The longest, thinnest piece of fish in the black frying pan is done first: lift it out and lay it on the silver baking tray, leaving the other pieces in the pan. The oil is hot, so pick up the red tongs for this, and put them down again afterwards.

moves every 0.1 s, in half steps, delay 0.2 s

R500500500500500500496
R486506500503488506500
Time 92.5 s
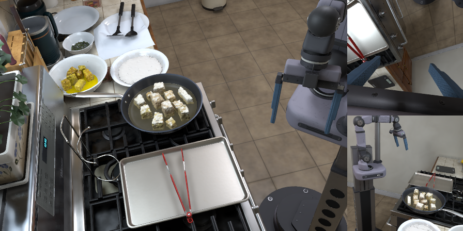C547 R563694414488594469594501467128e615633498

R466516500506470515492
R442526499511452524500
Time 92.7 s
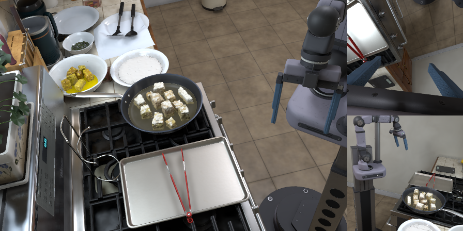C547 R563694414488594469595501468124e615633499

R424534499516434532492
R414540498520424535500
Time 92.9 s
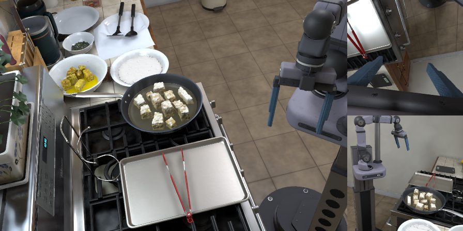C547 R558696414486594470598509482116e614633497

R413540500522422535492
R413540500524420535500
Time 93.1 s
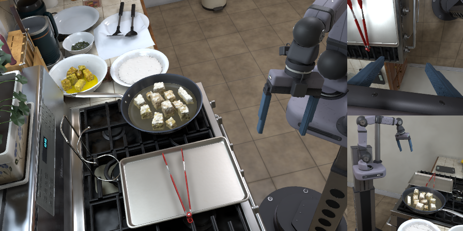C547 R549701414482594472597521510108e611633493

R415540500526420535493
R417540500528420534500
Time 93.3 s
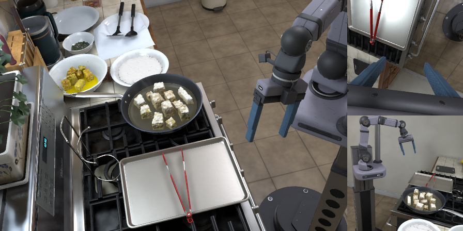C547 R539705414478594474586531540100e608633489

R418540498530420532492
R422540497533422530500
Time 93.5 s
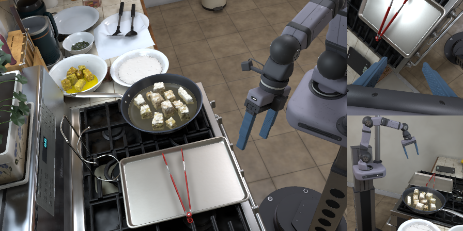C547 R530710414474594477565535567093e603633485

R426540499533422530493
R428540499535420528500
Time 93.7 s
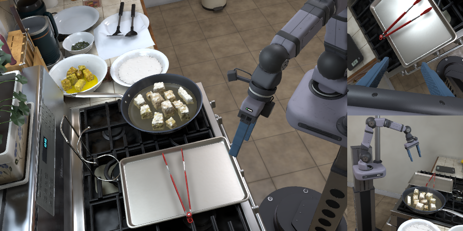C547 R521714414470593479537532587085e599634481

R432540500537420527492
R434542496537422525500
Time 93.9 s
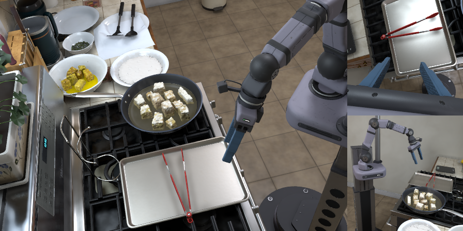C547 R513719414466592481506522597078e594636477

R438542497538422523493
R442542497540420523500
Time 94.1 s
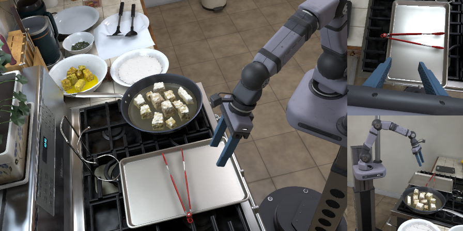C547 R505723414463592484475507597070e589638474

R444540497540420523500
R448542498540422521500
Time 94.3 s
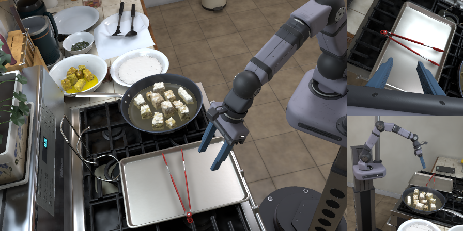C547 R499728413461591485447491585063e584640471

R454542497542424519500
R458542495542424519500
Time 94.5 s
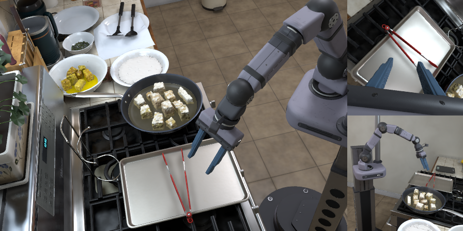C547 R493733413458590487426475563063e580643468

R464542496540426517500
R472536497537436514500
